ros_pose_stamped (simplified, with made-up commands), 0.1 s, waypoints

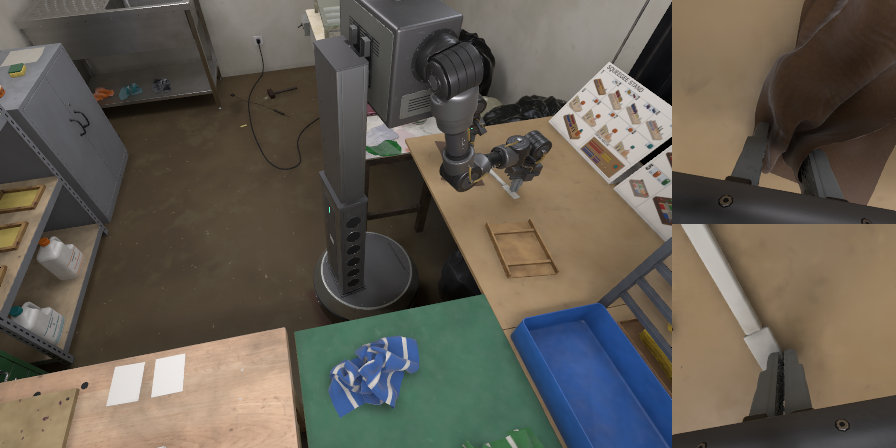R 497 -237 858, 0 0 -100, 98 -21 0, 4. L 471 47 863, 8 -2 -100, -95 29 -9, 30. Base. Camera -466 -911 1864, 21 60 -77, 93 -37 -4
right_pose: {position: {x: 0.4972, y: -0.2368, z: 0.8579}, orientation: {x: -0.776, y: -0.630, z: 0.000, w: 0.003}}
right_gripper: {position: 0.0037}
left_pose: {position: {x: 0.4710, y: 0.0474, z: 0.8625}, orientation: {x: -0.593, y: 0.804, z: -0.035, w: 0.027}}
left_gripper: {position: 0.0301}
base: {forward: 0.0000, left: 0.0000, turn_left: 0.000}

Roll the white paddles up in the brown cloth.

right_pose: {position: {x: 0.5005, y: -0.2933, z: 0.8567}, orientation: {x: -0.777, y: -0.630, z: 0.001, w: 0.002}}
right_gripper: {position: 0.0068}
left_pose: {position: {x: 0.4741, y: 0.0556, z: 0.9003}, orientation: {x: -0.593, y: 0.801, z: -0.066, w: 0.058}}
base: {forward: 0.0011, left: 0.0000, turn_left: 0.001}
